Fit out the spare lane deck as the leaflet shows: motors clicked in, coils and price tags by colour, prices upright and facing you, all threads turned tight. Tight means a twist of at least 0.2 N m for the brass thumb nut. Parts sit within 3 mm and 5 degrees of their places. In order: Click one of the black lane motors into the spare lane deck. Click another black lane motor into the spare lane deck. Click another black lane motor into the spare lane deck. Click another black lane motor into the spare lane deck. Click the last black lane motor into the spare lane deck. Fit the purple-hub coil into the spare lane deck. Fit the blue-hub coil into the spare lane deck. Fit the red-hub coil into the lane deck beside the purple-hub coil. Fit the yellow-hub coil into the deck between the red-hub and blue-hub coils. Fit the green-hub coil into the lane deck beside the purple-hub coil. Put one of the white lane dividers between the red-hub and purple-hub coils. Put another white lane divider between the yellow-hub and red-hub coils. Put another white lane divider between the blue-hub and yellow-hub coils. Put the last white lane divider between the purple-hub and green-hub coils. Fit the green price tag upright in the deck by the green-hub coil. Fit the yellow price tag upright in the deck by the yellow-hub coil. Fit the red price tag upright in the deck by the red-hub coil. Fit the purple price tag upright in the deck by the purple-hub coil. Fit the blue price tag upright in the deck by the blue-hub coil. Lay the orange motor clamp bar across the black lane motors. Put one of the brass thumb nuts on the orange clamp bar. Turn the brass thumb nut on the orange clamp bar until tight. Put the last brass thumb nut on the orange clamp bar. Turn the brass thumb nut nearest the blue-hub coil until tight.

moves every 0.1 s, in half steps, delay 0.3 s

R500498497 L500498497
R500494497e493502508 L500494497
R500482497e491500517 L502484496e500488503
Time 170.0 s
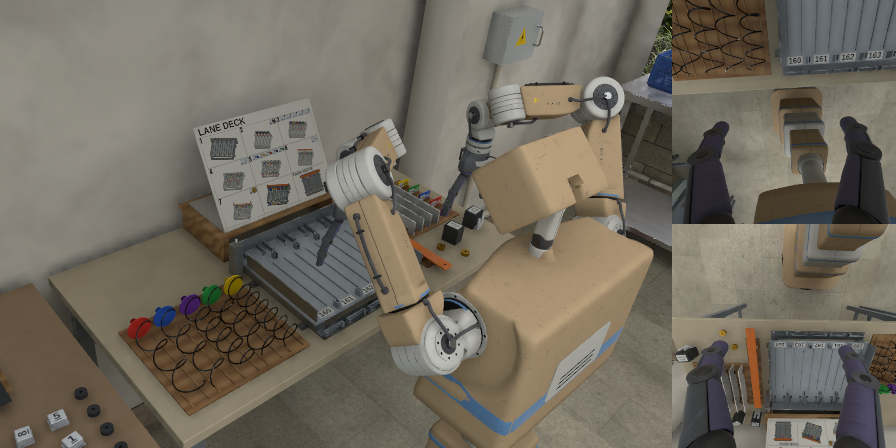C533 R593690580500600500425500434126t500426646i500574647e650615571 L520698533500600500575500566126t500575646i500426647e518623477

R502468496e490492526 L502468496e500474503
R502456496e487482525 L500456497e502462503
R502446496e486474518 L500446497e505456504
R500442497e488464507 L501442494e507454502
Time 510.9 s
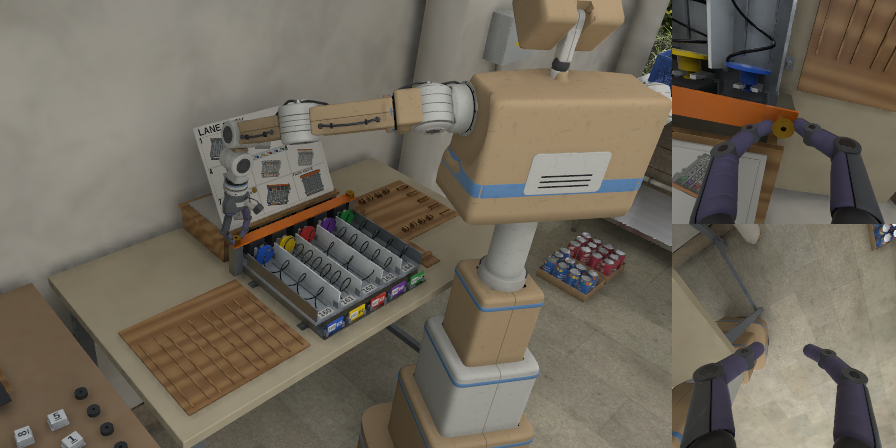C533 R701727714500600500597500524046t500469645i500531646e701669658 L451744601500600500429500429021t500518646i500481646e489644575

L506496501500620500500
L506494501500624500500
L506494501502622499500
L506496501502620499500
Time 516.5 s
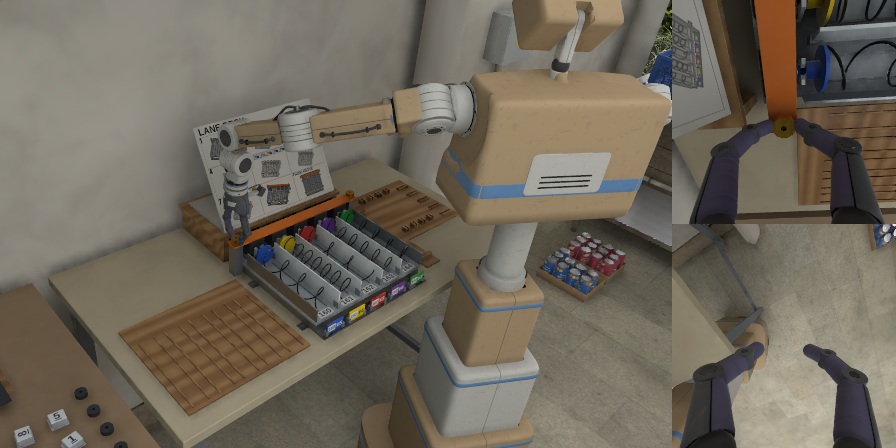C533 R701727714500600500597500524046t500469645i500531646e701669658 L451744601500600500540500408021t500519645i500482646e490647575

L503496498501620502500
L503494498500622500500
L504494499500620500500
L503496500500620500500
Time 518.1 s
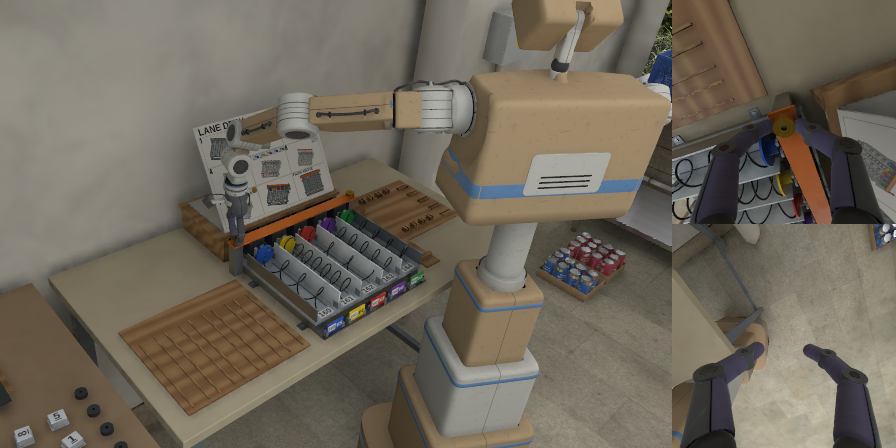C533 R701727714500600500597500524046t500469645i500531646e701669658 L451744601500600500479500598021t500519645i500482646e489640576

hold
L506496498500504500500
L506496498500500500500
Lt500490497i500513495
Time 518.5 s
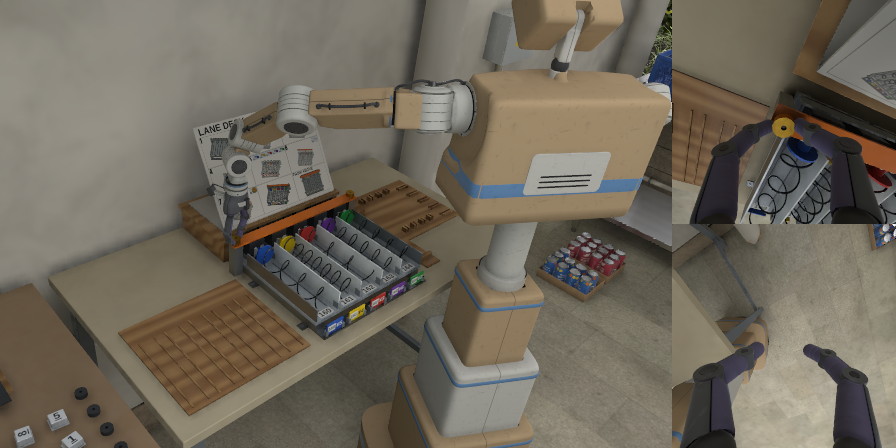C533 R701727714500600500597500524046t500469645i500531646e701669658 L451744601500600500543500590021t500519645i500482646e488637577

L506496498500494500500t500497499i500505499
L506496498500480500500t500501500i500499500
L506496498500442500500t500504500i500497500
L505496496500402500500t500505500i500497500
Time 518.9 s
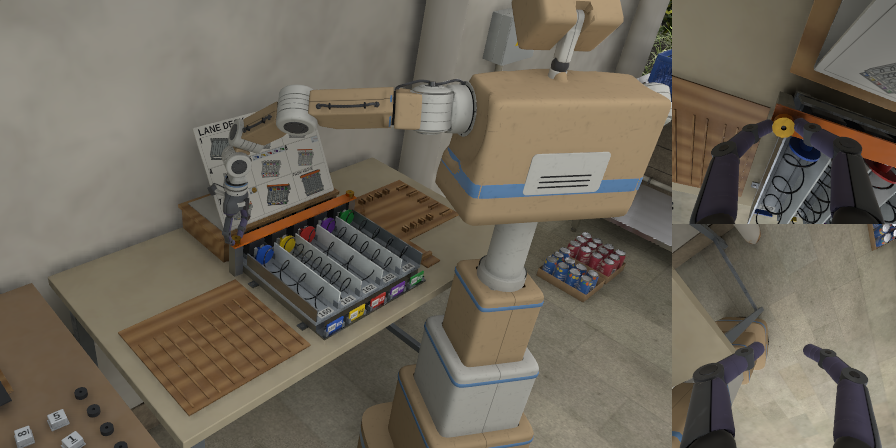C533 R701727714500600500597500524046t500469645i500531646e701669658 L451744602500600500542500591021t500519646i500481646e488637577

L505496496500382500500
L503496498500376500500i500498500
L503496498500376500500
L503496498500378500500
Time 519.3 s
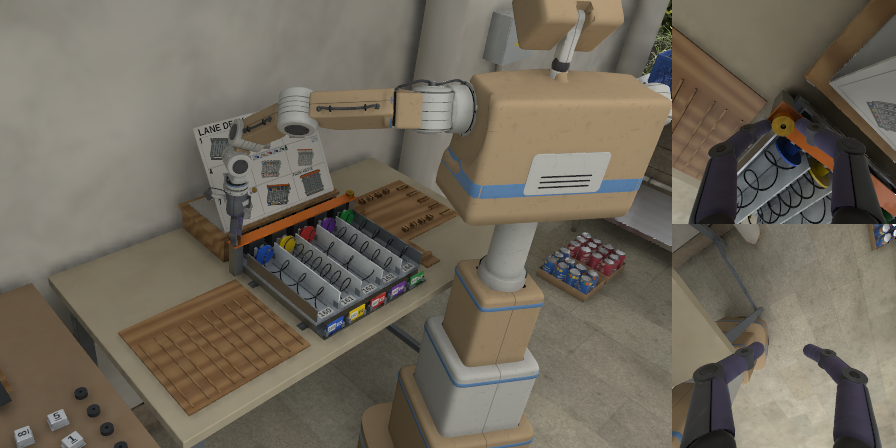C533 R701727714500600500597500524046t500469645i500531646e701669658 L451744601500600500486500599029t500524646i500478647e488639576

L502496496500378500500t500501500i500499500
L503496498500378500500
L504496499500376500500
L503496498500378500500
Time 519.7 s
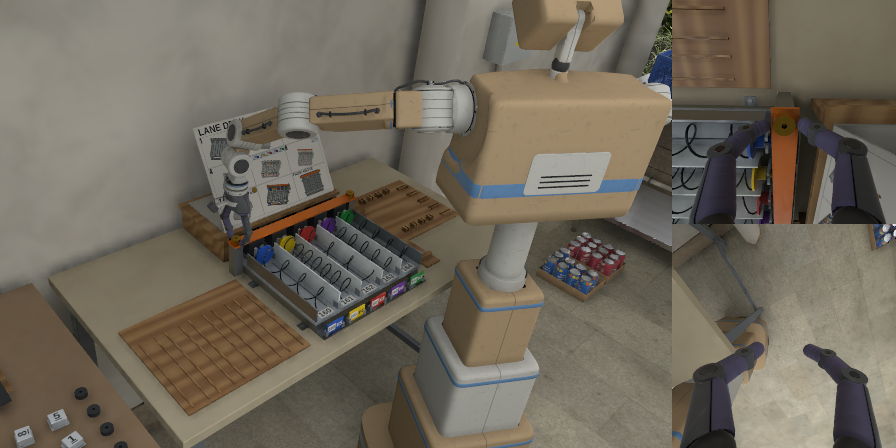C533 R701727714500600500597500524046t500469645i500531646e701669658 L451744601500600500415500553032t500524646i500476647e489641576

L503498498500378500500
L503496498500378500500
L506496498500378500500
L505496496500376500500
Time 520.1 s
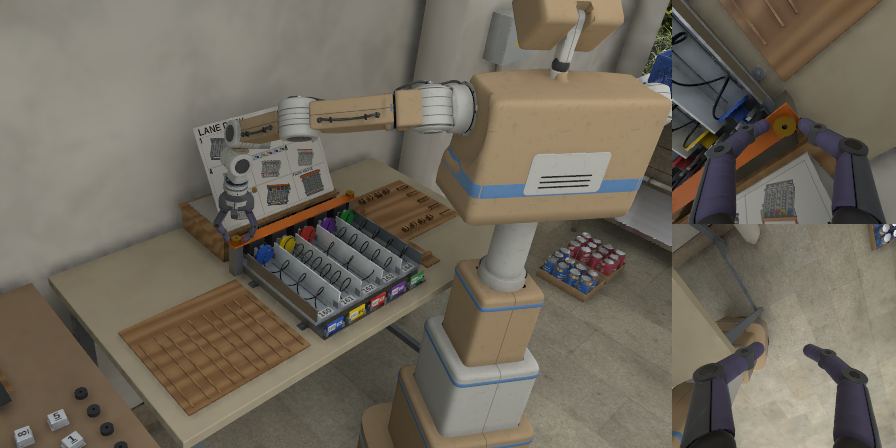C533 R701727714500600500597500524046t500469645i500531646e701669658 L451744601500600500409500460033t500525646i500476647e489643575

L503496498500378500500
L503496498500376500500
L503496498500376500500
L506496498500376500500
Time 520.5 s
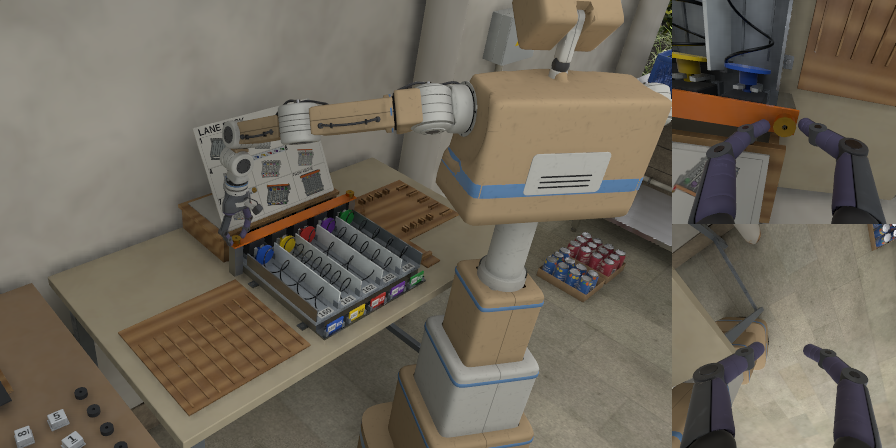C533 R701727714500600500597500524046t500469645i500531646e701669658 L451744601500600500461500408033t500525646i500476647e490645575

L506496498500378500500
L503496498500378500500
L503496498501376502500
L506496498500376500500e502502503
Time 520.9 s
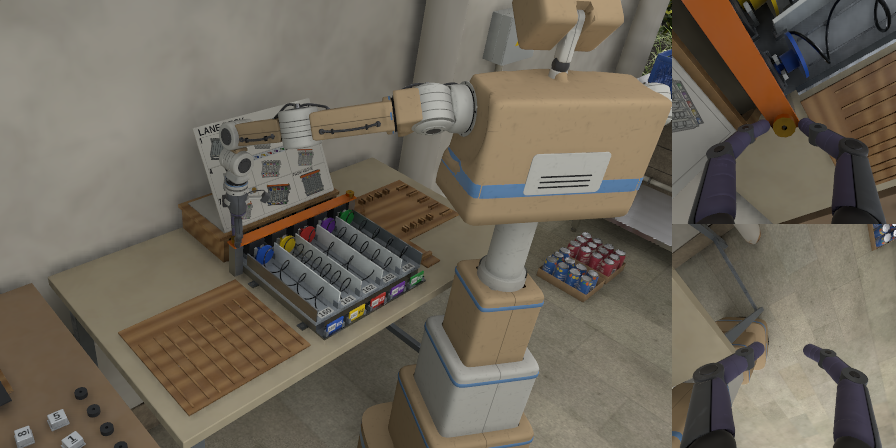C533 R701727714500600500597500524046t500469645i500531646e701669658 L451744601500600500546500411033t500525646i500476647e490647575

L503496498500378500500
L504496499500384500500
L505496496500426500500
hold
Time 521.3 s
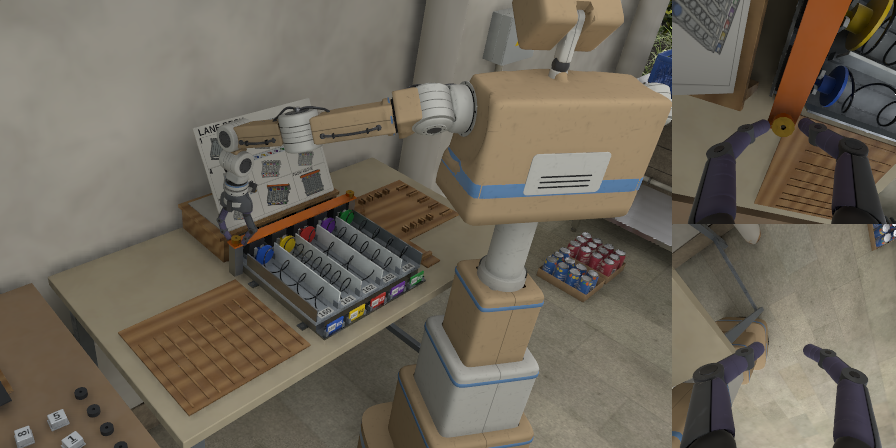C533 R701727714500600500597500524046t500469645i500531646e701669658 L451744602501600500598500478033t500525646i500476647e491648576

L504496499501494502500
L504496499
hold
L505496496500502500500t500496500i500505500
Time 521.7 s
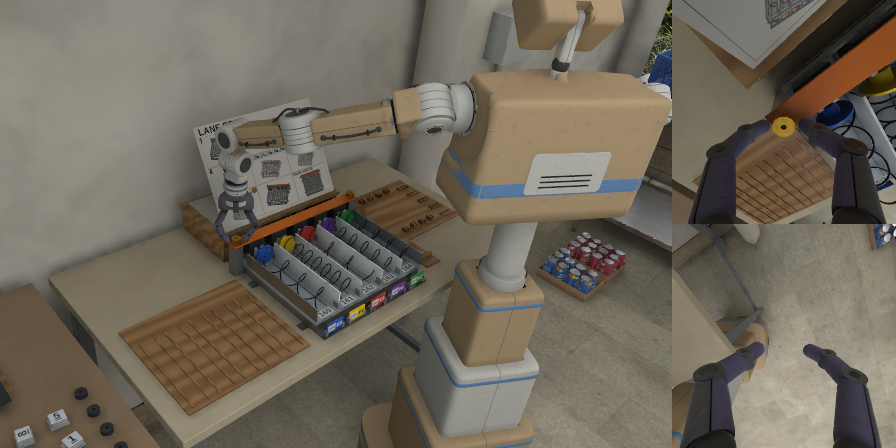C533 R701727714500600500597500524046t500469645i500531646e701669658 L451744601500600500599499511033t500525646i500476647e491649576

L505496496500506500500
L506496498500510500500t500496500i500505500
L504494499500518500500t500496500i500505500
L504494499500530500500t500496501i500501500
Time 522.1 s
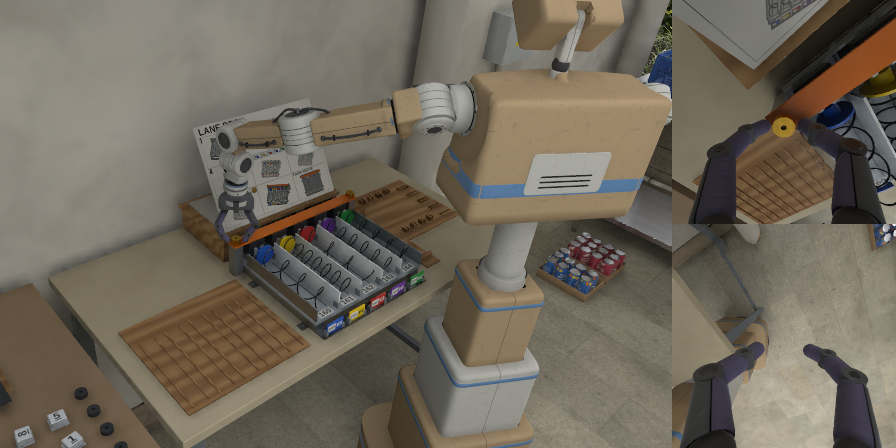C533 R701727714500600500597500524046t500469645i500531646e701669658 L451744601500600500600500509026t500522646i500479647e491649576

L506496498501564502500t500501500i500502499
L505496496501598502500t500496498i500509496
L504496495498616501500t500491496i500517494
L504496499500622500500t500487495i500521492
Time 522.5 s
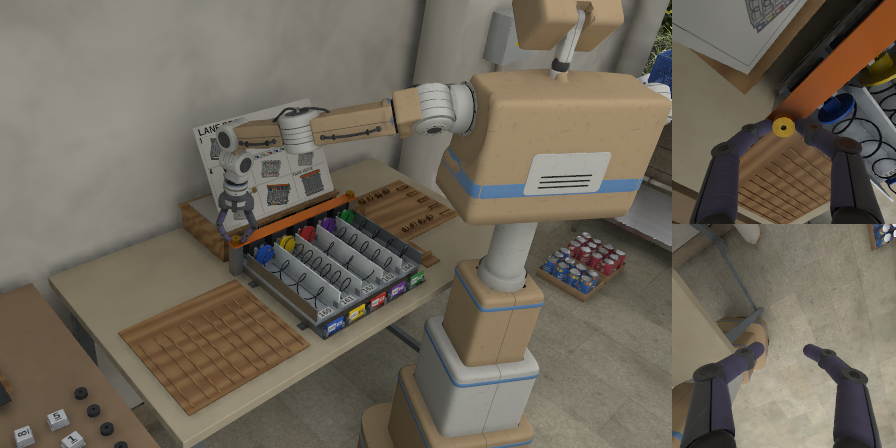C533 R701727714500600500597500524046t500469645i500531646e701669658 L451744602500600500597500476025t500521646i500479647e491649575

L504496499500620500500
L506494498500622500500
L506494498500620500500i500518493
L506496498500622500500
